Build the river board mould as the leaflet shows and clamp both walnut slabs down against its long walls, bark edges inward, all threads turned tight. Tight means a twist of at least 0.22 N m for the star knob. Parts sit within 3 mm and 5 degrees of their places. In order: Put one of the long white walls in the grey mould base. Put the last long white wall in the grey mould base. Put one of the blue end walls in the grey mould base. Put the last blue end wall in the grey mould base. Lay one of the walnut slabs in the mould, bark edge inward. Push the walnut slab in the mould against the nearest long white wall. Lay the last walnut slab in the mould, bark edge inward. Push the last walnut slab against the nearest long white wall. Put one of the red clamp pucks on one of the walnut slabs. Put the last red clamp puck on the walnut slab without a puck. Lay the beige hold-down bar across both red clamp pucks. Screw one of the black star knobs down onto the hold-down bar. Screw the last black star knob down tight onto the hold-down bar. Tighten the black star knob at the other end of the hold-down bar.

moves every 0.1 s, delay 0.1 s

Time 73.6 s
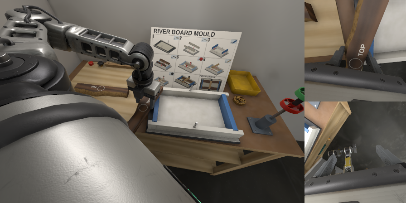C552 R612558240501600499570499429110e603488170 L501598323500600500581500441058e435530340 E545552

L550499490500539500500e556502520
L550499490500539499500e558502513
L552499490500539499500e558501508
L555498490500538499500
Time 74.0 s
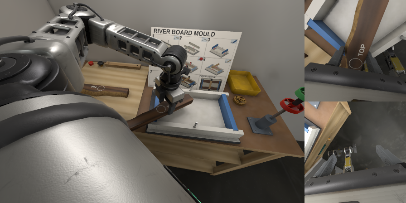C552 R612558240500600499570499429110e603488170 L520598320499600500541500409058e454531346 E545552

L556500490500532500500
L556501489500524500500
L548502491500515499500
L533503494
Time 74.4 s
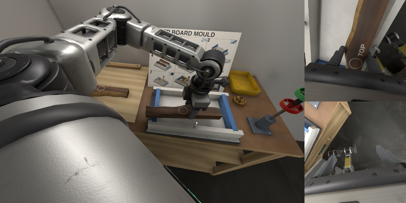C552 R612558240500600499570499429110e603488170 L544599315499600500494500400058e480532345 E545552

L517503497499501500500
L506501499
L501500500500500500500
L500499500
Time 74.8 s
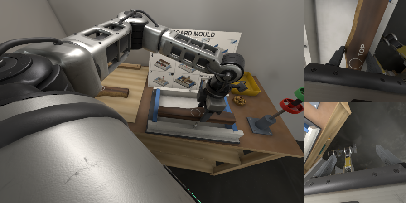C552 R612558240500600499570499429110e603488170 L553600314500600500488500401058e488534343 E545552

hold
L500500500
L500503500500499500500
L500507500
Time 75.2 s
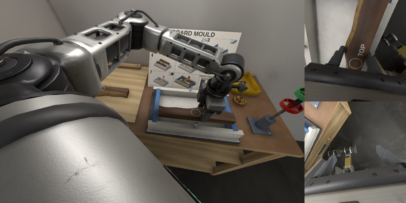C552 R612558240500600499570499429110e603488170 L554600314500600500488500401058e488534343 E545552

L499512500
L499516500
L500519500
L501518500
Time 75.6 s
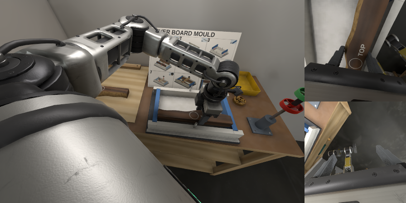C552 R612558240500600499570499429110e603488170 L553607314500600500489500401058e489537342 E545552

L500515500
L499510500
L500505501
L500502500
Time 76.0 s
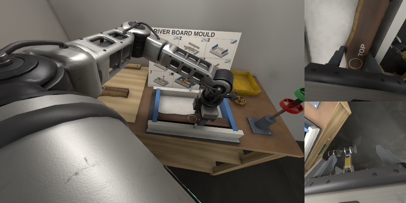C552 R612558240500600499570499429110e603488170 L553612314500600500489500401058e489540342 E545552

hold
hold
L500501500500500500510
L500501500500500500507
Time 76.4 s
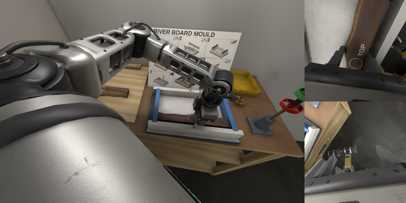C552 R612558240500600499570499429110e603488170 L554612314500600501488501401058e489540342 E545552

hold
L499500498499500500500
L499499499495500501500
L499497499489500502500
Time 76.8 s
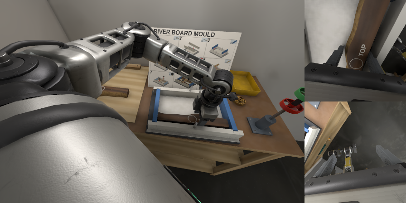C552 R612558240500600499570499429110e603488170 L553612314499600498489498401064e489540342 E545552

L500494499484500502500
L501493501482500502500
L501493501481500502500
L500494501481500502500
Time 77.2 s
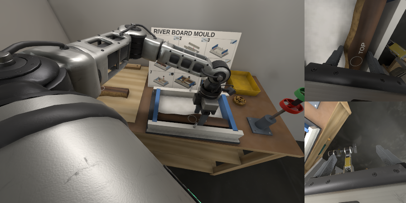C552 R612558240500600499570499429110e603488170 L554610314496596472489472405065e486542342 E545552

L500495500482500502500
L500496498484500502500
L499497495489500501500
L498499493495500501500
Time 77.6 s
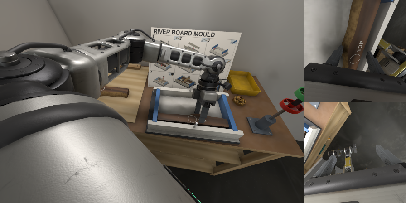C552 R612558240500600499570499429110e603488170 L554608314494588452490452413065e486545342 E545552

L499501492
L499501492
L499501494
L499501496
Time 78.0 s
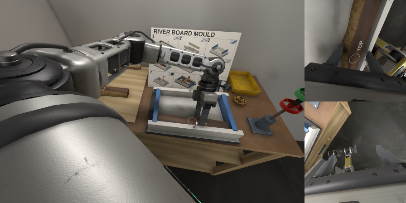C552 R612558240500600499570499429110e603488170 L553608311494587450490450414065e486546342 E545552

hold
hold
hold
L500492501505500499505
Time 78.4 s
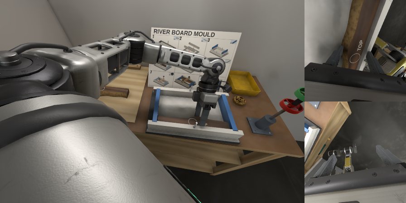C552 R612558240500600499570499429110e603488170 L553608310494587451490450414065e486546342 E545552

L500483503511500498500
L496474508519500497500
L488470513525500497500e491466508
L472475520527500497500
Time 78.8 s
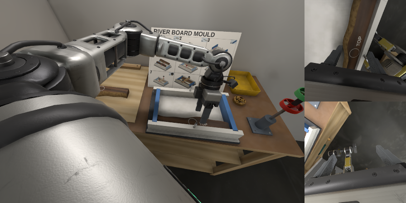C552 R612558240500600499570499429110e603488170 L551600312497595470489470405070e484540343 E545552

L456484524525500497500
L445492524516500498500
L442496523507500500500
L441499522
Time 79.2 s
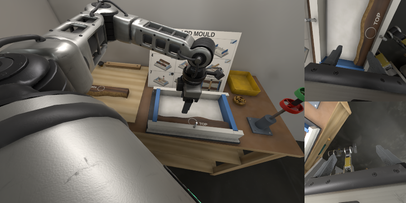C552 R612558240500600499570499429110e603488170 L529593323500600500489500401070e461529347 E545552

L441501521
L441502521499501500500
L441501521
L440501521500501501500
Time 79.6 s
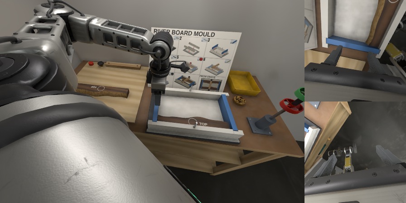C552 R612558240500600499570499429110e603488170 L507593331501600500488500401070e439529342 E545552

L441501522
L441501522
L441501522e456497457
Re500502500 L441502521e463500456
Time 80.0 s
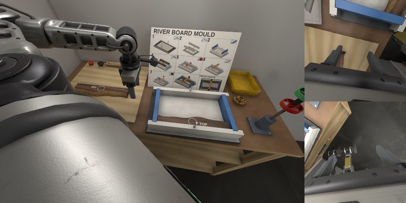C552 R612558240500600499570499429110e603488170 L481594341500600500487500401070e414527326 E545552

L441501521500501500500e470499458
L441501522e476498463
L441503522e482499467
L442506521e487500473
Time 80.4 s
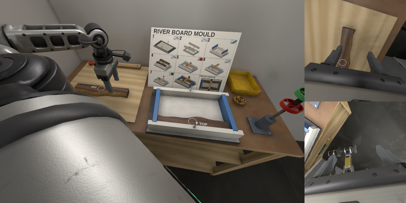C552 R612558240500600499570499429110e603488170 L452595351501600500487500401070e398527304 E545552

L443510521500501501500e491499480
L447518519e494500489
L456525516
L472524510
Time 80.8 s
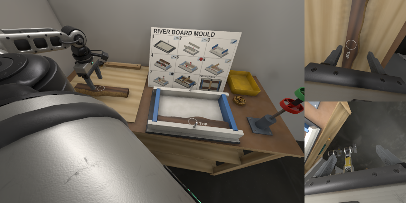C552 R612558240500600499570499429110e603488170 L429602359500600499486499401070e396527298 E545552

L488520505
L497511502
hold
hold
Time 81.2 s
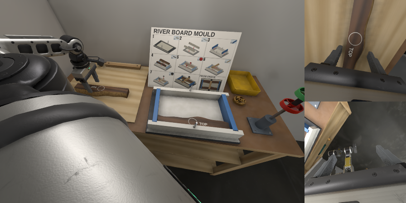C552 R612558240500600499570499429110e603488170 L426607360500600500486500401070e397527299 E545552

hold
L501504500
L501509499
L501514499
L500515500
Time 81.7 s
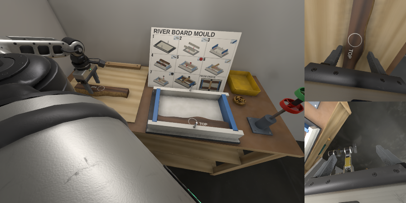C552 R612558240500600499570499429110e603488170 L426610360500600500486500401070e397527300 E545552

L500513500
L500509500e502504502
L500504500
L500501500
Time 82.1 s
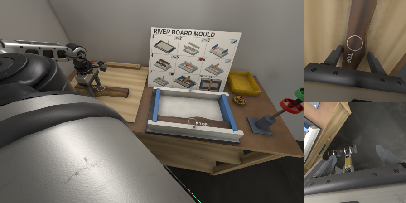C552 R612558240500600499570499429110e603488170 L426615360500600500486500401070e398528302 E545552

hold
hold
L500500500500500500460
L500500500500500500460
L500500500500500500460
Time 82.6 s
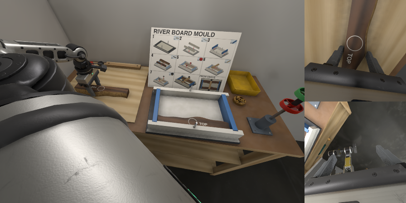C552 R612558240500600499570499429110e603488170 L426615360500600500486500401057e398528302 E545552

L500500500500500500490
L500495500500500500490
L501487500500500500490
L508476499
L521466496
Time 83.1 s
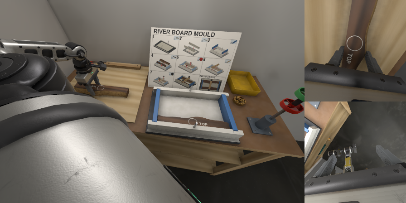C552 R612558240500600499570499429110e604488170 L426613360500600500486500401058e397528301 E545552

L536466493e500500501
L549474491e504502511
L558483490e510502522
L562489489e515501530
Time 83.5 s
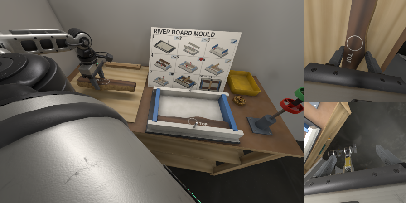C552 R612558240500600499570499429110e603488170 L444599357499600500486500401058e399527305 E545552

L563493488e520502535
L563495488500499499500
L563495488
L563496488
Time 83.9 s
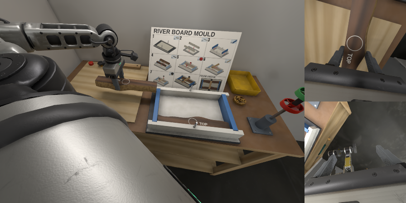C552 R612558240500600499570499429110e603488170 L471596352499600500487500401058e410528322 E545552

L563496488
L562495488
L562495489e553499534
L563496489e557497529
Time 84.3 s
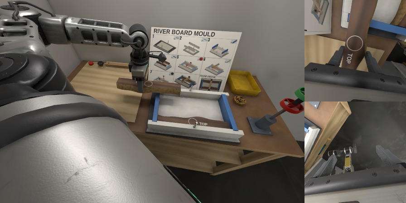C552 R612558240500600499570499429110e603488170 L498594347499600500487500401058e431528338 E545552

L563496488500499499500e560497524
L563498488
L561501488
L558506488
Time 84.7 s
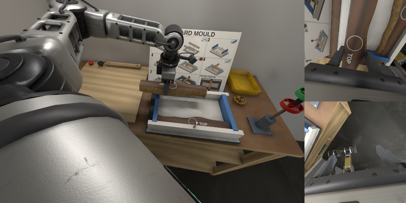C552 R612558240500600499570499429110e603488170 L522594342499600500488500401058e451527345 E545552

L546511491
L528513495
L512511498
L503505500
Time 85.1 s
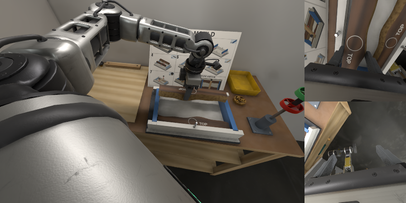C552 R612558240500600499570499429110e603488170 L542598338500600500488500401058e472531346 E545552

hold
hold
hold
L500502500
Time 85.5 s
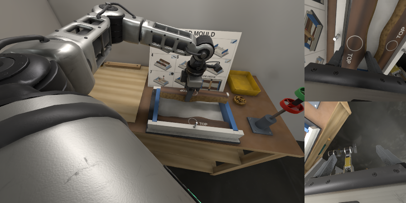C552 R612558240500600499570499429110e603488170 L542599338500600500488500401058e472531346 E545552

L500505500500499500500
L500510500
L500514500
L500518500
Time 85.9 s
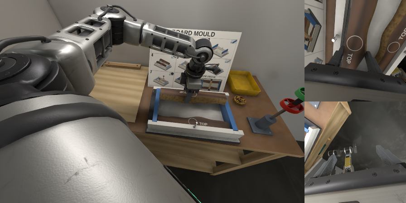C552 R612558240500600499570499429110e603488170 L542603339500600500489500401058e472532346 E545552

L500520500
L500517500
L500512500
L500507500
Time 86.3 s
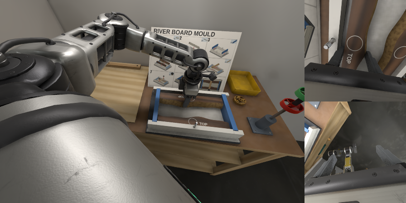C552 R612558240500600499570499429110e603488170 L542611338500600500489500401058e473536346 E545552

L500503500
L500501500
hold
hold
L500499500
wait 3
L500500500500500500510
L500500500500500500507
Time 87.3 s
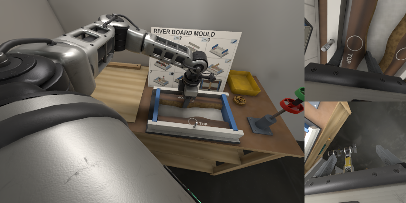C552 R612558240500600499570499429110e603488170 L542612339500600500488500401058e474537346 E545552

hold
hold
L500500500503500500500
L500498500510500499500
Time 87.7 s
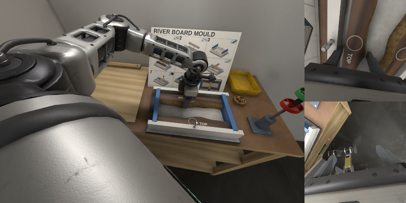C552 R612558240500600499570499429110e603488170 L542612339500600500489500401065e474536346 E545552

L500495499515500498500
L500494498518500497500
L500493499519500497500
L500494500519500498500
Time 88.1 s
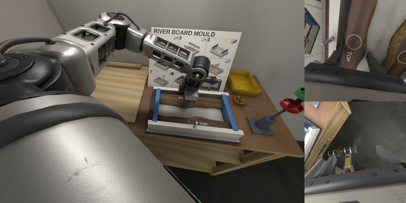C552 R612558240500600499570499429110e603488170 L542610338503597523489523403065e475535346 E545552

L500495500518500498500
L501496502516500498500
L501497504512500499500
L500499506507500500500
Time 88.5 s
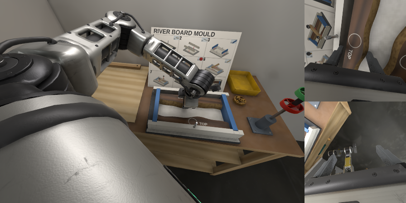C552 R612558240500600499570499429110e603488170 L543608339506589545490545411065e479535345 E545552

L500500507502500500500
L501501508
L501501508
hold
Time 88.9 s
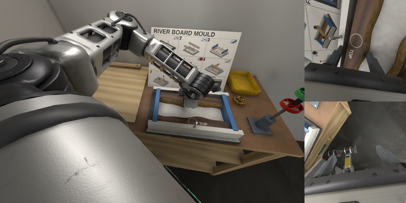C552 R612558240500600499570499429110e603488170 L543607341506587549490550414065e479535345 E545552

L500501503
L500501502
hold
hold
L498494499492500501500
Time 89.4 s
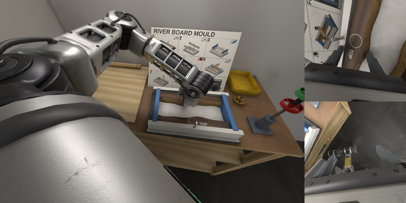C552 R612558240500600499570499429110e603488170 L543607342506587549490550414065e479535345 E545552

L494486496483500502500
L479481493476501503500
L461482492473501504500
L448487493475503503500
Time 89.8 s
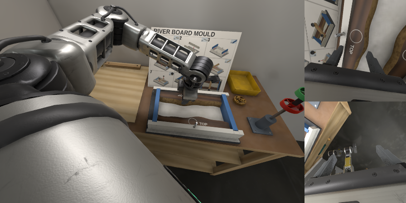C552 R612558240500600499570499429110e603488170 L539603341503595529488530405065e471531347 E545552

L440494494479504503500
L437499496488505502500
L437502498496507501500
L436504500500507501500
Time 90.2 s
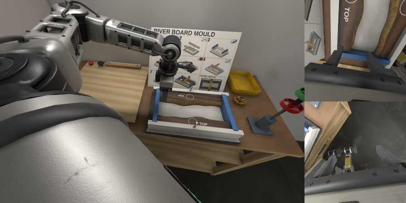C552 R612558240500600499570499429110e603488170 L514599338501600500483501402065e443529343 E545552

L436505500500507501500
L437504500500507501500
L437504501500507501500
L437504501500507500500e452496449
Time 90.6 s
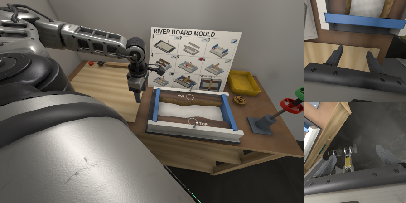C552 R612558240500600499570499429110e603488170 L487601338500600500472500404065e417528329 E545552

L437504501500507500500e458496445
L437504500500508501500e466496444
L438504500500508501500e473494445
L437504500500507500500
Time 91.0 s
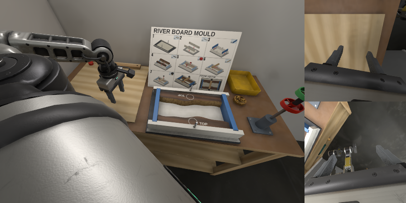C552 R612558240500600499570499429110e603488170 L457602338500600500460500408065e396526299 E545552

L437504501500507500500
L437503501500508501500e491491459
L437503500500508501500e495495465
L438504500500507500500e497496470
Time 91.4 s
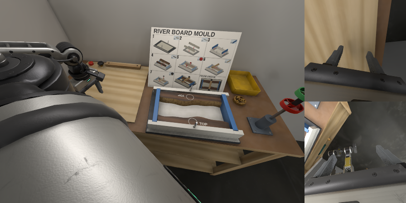C552 R612558240500600499570499429110e603488170 L433604338500600500452500412065e392523284 E545552

L437504501500507500500e499498479
L437504501500507501500e499502483
L438504500500506501500
L441504500500504501500
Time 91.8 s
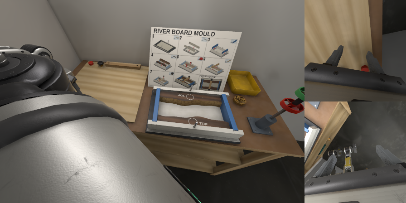C552 R612558240500600499570499429110e603488170 L402606338500600500443500418065e392522272 E545552

L445503501500503500500
L459502501500502500500
L474502500
L488501500e500504499
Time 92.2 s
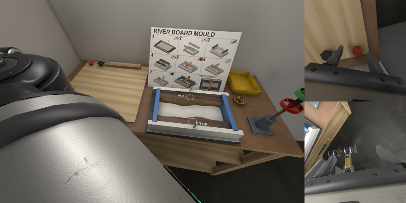C552 R612558240500600499570499429110e604488170 L381607338501600500440501420065e392524273 E545552

hold
hold
hold
L501505501500500500482
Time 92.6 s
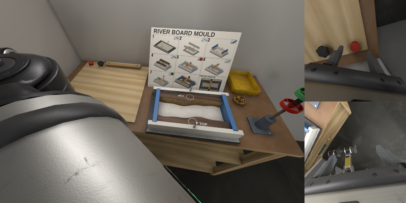C552 R612558240500600499570499429110e603488170 L379607338500600500440500420065e391525272 E545552

L501511501
L501517500
L500520499
L500517500
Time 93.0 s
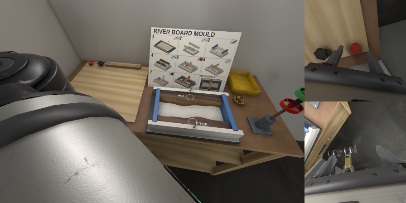C552 R612558240500600499570499429110e603488170 L380613338500600500440500420065e391528274 E545552

L500511501
L500505500
hold
L500500500
